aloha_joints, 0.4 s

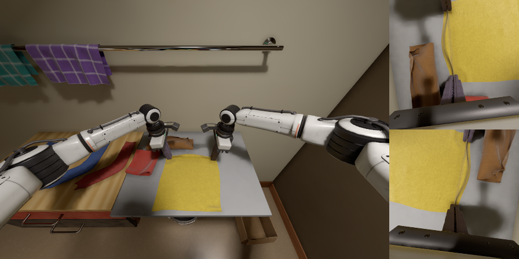R joints 81 23 -99 73 91 -70 -41, 537 -92 775, 0 14 -99, 100 1 0, 2. L joints 66 26 -73 73 74 -84 -45, 544 128 775, 1 -14 -99, -100 -2 0, 2. Torso joints 328. Base. Head 0 42. Camera 153 0 1304, 74 0 -67, 0 -100 0
[1.155, 0.453, -1.276, 1.276, 1.283, -1.458, -0.790, 0.02, 1.417, 0.398, -1.724, 1.273, 1.588, -1.215, -0.710, 0.02, 0.328, 0.000, 0.000, 0.000, 0.002, 0.733]

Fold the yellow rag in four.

[1.157, 0.466, -1.271, 1.304, 1.285, -1.468, -0.777, 0.00, 1.426, 0.407, -1.719, 1.291, 1.593, -1.231, -0.702, 0.00, 0.328, 0.000, 0.000, 0.000, 0.001, 0.733]
